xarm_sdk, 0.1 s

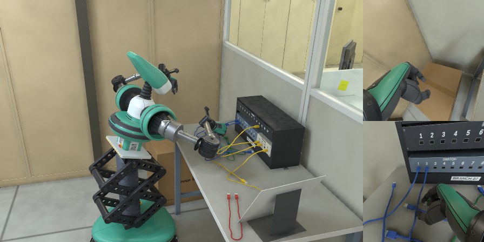R 581 -92 803, 31 56 -77, 89 -45 4, 14, tips 15 26 124, 16 67 126, 6 44 74, -10 40 66, -22 39 59. L 490 345 962, 14 -17 -98, -76 -65 0, 14, tips 15 -27 124, 15 -68 126, 6 -43 74, -10 -40 66, -21 -39 59. Base. Camera -602 -1720 1776, 44 80 -41, 88 -48 0
right.set_servo_cartesian([581.5, -92.4, 803.3, 177.3, -39.6, 65.1])
right.set_gripper_position(126)
right.move_thumb(14.9, 26.3, 124.4)
right.move_index(15.6, 67.5, 125.6)
right.move_middle(6.1, 43.7, 73.9)
right.move_ring(-10.1, 39.9, 65.8)
right.move_little(-21.6, 38.8, 59.3)
left.set_servo_cartesian([489.9, 345.0, 961.8, 179.9, -12.7, -49.7])
left.set_gripper_position(122)
left.move_thumb(15.1, -26.6, 124.0)
left.move_index(15.1, -67.6, 125.6)
left.move_middle(6.5, -43.1, 74.3)
left.move_ring(-10.1, -39.9, 65.8)
left.move_little(-21.5, -38.5, 59.4)
base.move(0.0, 0.0, 0.0)

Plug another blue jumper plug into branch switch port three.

right.set_servo_cartesian([596.7, -68.4, 793.9, 177.2, -39.6, 65.0])
right.set_gripper_position(102)
right.move_thumb(14.9, 29.3, 124.4)
right.move_index(14.6, 64.5, 125.6)
right.move_middle(6.0, 43.7, 74.0)
right.move_ring(-10.2, 40.0, 65.9)
right.move_little(-21.4, 38.7, 59.3)
left.set_servo_cartesian([490.0, 345.0, 961.6, 179.8, -12.7, -49.7])
left.set_gripper_position(123)
left.move_thumb(15.2, -26.4, 124.1)
left.move_index(15.0, -67.9, 125.5)
left.move_middle(6.4, -43.2, 74.5)
left.move_ring(-10.1, -39.9, 65.5)
left.move_little(-21.2, -38.5, 59.4)
